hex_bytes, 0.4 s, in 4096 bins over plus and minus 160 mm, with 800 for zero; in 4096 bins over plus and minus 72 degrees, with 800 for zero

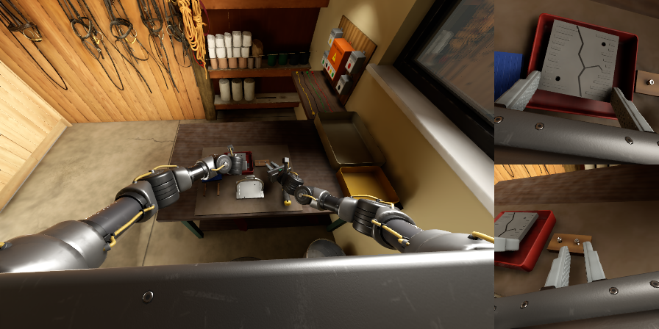R 122 762 520, -37 46 81, 91 1 41, 21. L -57 767 518, -1 83 55, 100 0 3, 101. Base. Head -2 55. Camera 817, 0 82 57, 100 0 0

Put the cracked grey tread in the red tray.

800800800800800800CFC78D7FE8B48008008002B5800800800800800
